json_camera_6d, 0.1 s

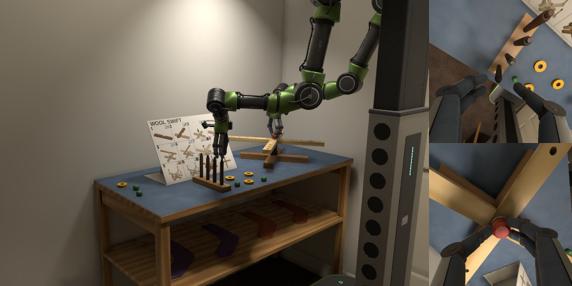R 320 -47 2131, 3 99 13, 39 11 -91, 22, tips 0 -20 144, 12 19 145, -12 20 145. L 31 41 1642, 0 98 22, 34 -20 92, 43, tips 0 31 146, 12 -30 147, -12 -30 146. Base. Camera 1351, 0 -98 -21
{"right": {"position": [0.320, -0.047, 2.131], "rotation": [0.920, -0.076, 0.385, 0.391, 0.110, -0.914], "gripper": 0.022, "thumb": [0.000, -0.020, 0.144], "index": [0.012, 0.019, 0.145], "middle": [-0.012, 0.020, 0.145]}, "left": {"position": [0.031, 0.041, 1.642], "rotation": [-0.942, -0.072, 0.327, 0.335, -0.204, 0.920], "gripper": 0.043, "thumb": [0.000, 0.031, 0.146], "index": [0.012, -0.030, 0.147], "middle": [-0.012, -0.030, 0.146]}, "base": [0.000, 0.000, 0.000]}

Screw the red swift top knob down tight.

{"right": {"position": [0.321, -0.048, 2.131], "rotation": [0.964, 0.064, -0.259, -0.265, 0.122, -0.957], "gripper": 0.007, "thumb": [0.000, 0.004, 0.133], "index": [0.012, 0.001, 0.140], "middle": [-0.012, 0.002, 0.139]}, "left": {"position": [0.031, 0.041, 1.642], "rotation": [-0.942, -0.072, 0.327, 0.335, -0.204, 0.920], "gripper": 0.043, "thumb": [0.000, 0.031, 0.146], "index": [0.012, -0.030, 0.147], "middle": [-0.012, -0.030, 0.147]}, "base": [0.000, 0.000, 0.000]}
